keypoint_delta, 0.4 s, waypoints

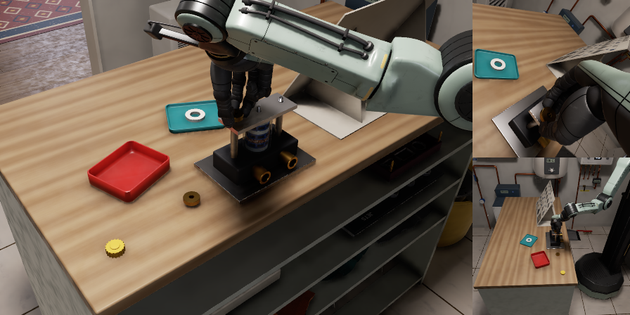R 8 478 737, -1 100 0, 47 1 88, 24, tips 18 32 149, 31 76 150, 9 75 150, -14 48 80. Camera 628, 1 62 79, 100 -2 0

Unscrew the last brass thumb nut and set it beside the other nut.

R500500500510501516493500482t503525493i499490496m499492496r500500495
